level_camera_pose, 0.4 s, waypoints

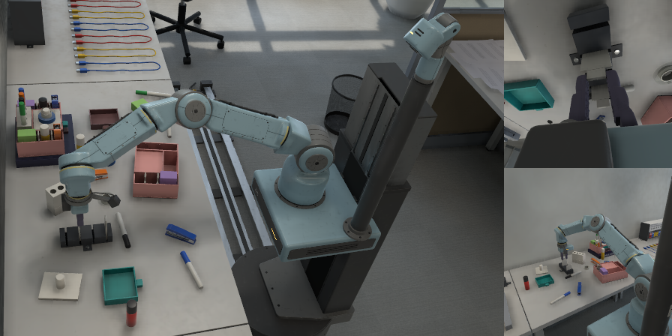R -273 1221 1035, 0 100 0, -28 0 96, 21. Base. Camera 1313, 11 67 73, 99 -16 0
R432805509500600500472500596021 B500500500

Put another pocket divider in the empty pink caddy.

R434794514500600500473500596000
